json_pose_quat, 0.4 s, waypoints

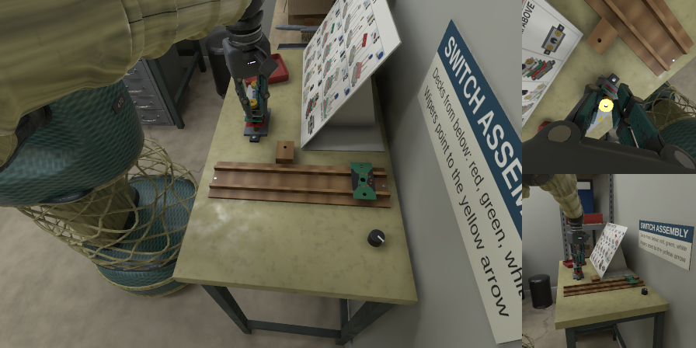R 555 -48 107, 0 0 -100, -93 -38 0, 22. Camera 643 -550 521, -11 59 -80, 99 7 -8
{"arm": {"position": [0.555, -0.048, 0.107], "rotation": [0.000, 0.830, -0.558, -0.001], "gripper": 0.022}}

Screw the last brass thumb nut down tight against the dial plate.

{"arm": {"position": [0.541, -0.045, 0.107], "rotation": [0.003, 0.518, -0.855, 0.001], "gripper": 0.014}}
